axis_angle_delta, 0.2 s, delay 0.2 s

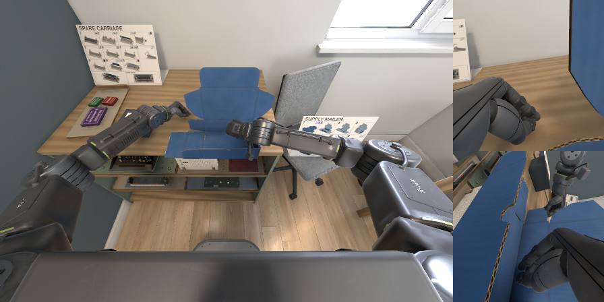R 551 -38 859, 53 -16 -83, 40 91 8, 3, tips 12 29 105, 18 43 106, 4 47 105, -11 51 102, -23 49 92. L 686 184 854, 26 -56 -78, -97 -16 -21, 0, tips 11 -36 100, 19 -40 105, 3 -40 105, -11 -42 102, -23 -44 92. Base. Head 0 54. Camera 127 1 1339, 58 0 -82, 0 -100 0

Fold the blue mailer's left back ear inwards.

right position: 0.4 0.5 -1.7; rotation: 0.51 0.62 -0.59 18.8; gripper: 0.0; thumb: 0.0 1.1 -0.1; index: -0.1 -0.4 -0.1; middle: 0.0 -0.6 0.0; ring: 0.0 -0.7 0.0; little: 0.0 -0.4 0.0
left position: 0.0 0.0 0.0; thumb: -0.3 0.1 0.0; index: 0.0 -0.1 0.0; middle: 0.0 -0.1 0.1; ring: 0.0 0.0 0.0; little: 0.0 0.0 0.0
base: 0.0 0.0 0.0
head: 0.0 -0.1
